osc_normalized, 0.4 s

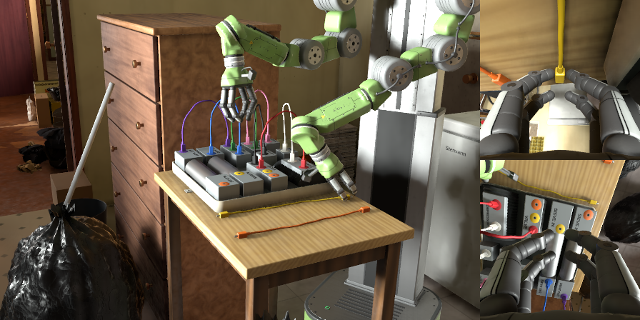R 488 -298 260, 5 17 -98, 96 -28 0, 14, tips 18 -15 146, 18 15 147, -18 15 147, -18 -15 147. L 308 -17 25, -41 42 -81, -72 -70 0, 15, tips 18 16 147, 18 -15 147, -18 -15 146, -18 16 146. Base. Camera 1769 576 636, -78 -54 -31, -57 82 0

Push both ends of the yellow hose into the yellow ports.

[0.008, 0.003, -0.008, 0.000, 0.000, 0.000, 0.78, 0.000, 0.000, 0.000, 0.000, 0.000, 0.000, 0.000, 0.000, 0.000, 0.000, 0.000, 0.000, -0.010, 0.010, -0.002, 0.000, 0.000, 0.000, 1.00, 0.000, -0.017, -0.007, 0.000, 0.021, -0.008, 0.000, 0.032, -0.006, 0.000, -0.032, -0.006, 0.000, 0.000, 0.000]
